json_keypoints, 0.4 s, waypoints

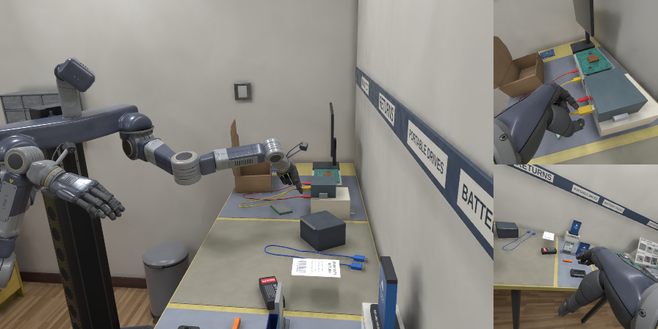R 465 -163 261, 24 38 -89, 94 13 31, 96, tips 15 -12 123, 21 106 124, 4 106 125, -13 107 122, -28 104 102. L 569 571 107, 33 24 -91, 60 -80 1, 11, tips 15 -29 125, 16 -66 125, 6 -43 74, -10 -40 66, -22 -40 59. Base. Camera 1359 -616 656, -63 71 -30, 76 65 -6
{"right": {"points": [435.4, -207.9, 367.8, 410.1, -170.4, 242.4, 519.2, -155.1, 278.7], "thumb": [15.0, -12.0, 123.1], "index": [21.1, 105.6, 124.2], "middle": [4.0, 106.3, 125.3], "ring": [-12.5, 106.7, 121.6], "little": [-28.1, 104.4, 102.2]}, "left": {"points": [530.2, 542.7, 216.3, 578.6, 559.1, 106.6, 560.0, 583.7, 106.4], "thumb": [14.6, -28.8, 124.5], "index": [15.6, -65.9, 124.9], "middle": [6.4, -43.2, 74.0], "ring": [-9.8, -40.3, 65.7], "little": [-21.8, -39.6, 58.9]}, "base": [0.0, 0.0, 0.000]}

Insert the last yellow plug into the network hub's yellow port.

{"right": {"points": [435.3, -208.0, 367.8, 410.0, -170.5, 242.4, 519.2, -155.2, 278.7]}, "left": {"points": [521.9, 542.5, 216.1, 570.2, 559.0, 106.4, 551.8, 583.4, 106.2], "thumb": [14.3, -28.8, 124.3], "index": [15.5, -65.5, 124.7], "middle": [6.2, -43.5, 73.9], "ring": [-9.9, -40.0, 66.1], "little": [-20.8, -38.6, 59.9]}, "base": [0.1, 0.0, 0.000]}
